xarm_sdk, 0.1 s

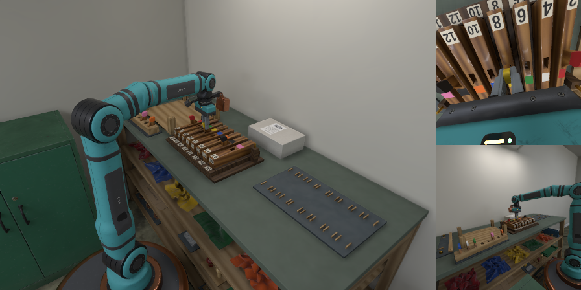R 584 239 978, 0 -1 -100, -6 100 -1, 11. Base. Camera -12 -847 1610, 45 73 -51, 85 -53 -1
arm.set_servo_cartesian([584.4, 238.9, 978.4, -179.7, -0.1, -176.4])
arm.set_gripper_position(88)
base.move(0.0, 0.0, 0.0)

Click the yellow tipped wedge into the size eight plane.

arm.set_servo_cartesian([584.3, 238.9, 969.5, -179.7, 0.0, -176.4])
arm.set_gripper_position(0)
base.move(-0.2, 0.2, 0.0)
